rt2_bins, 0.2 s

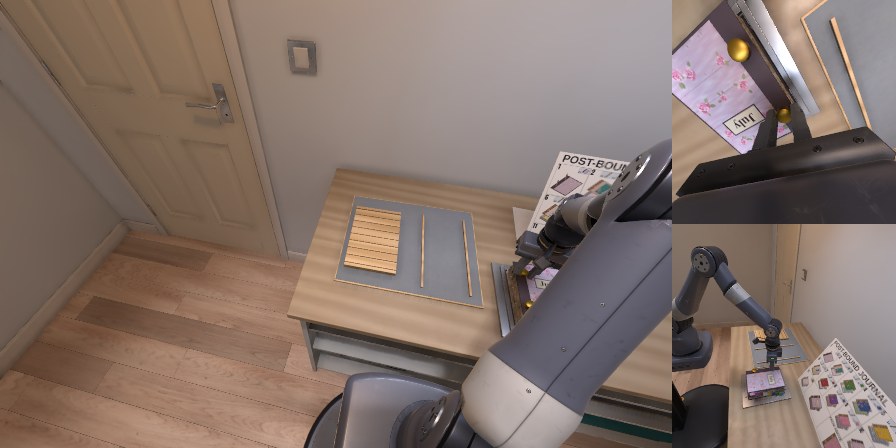R 492 -225 83, 0 -1 -100, 26 97 -1, 21. Base. Camera 16 170 731, 62 14 -77, 22 -97 0

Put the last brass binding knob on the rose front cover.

0 128 129 128 129 129 129 171 128 128 128
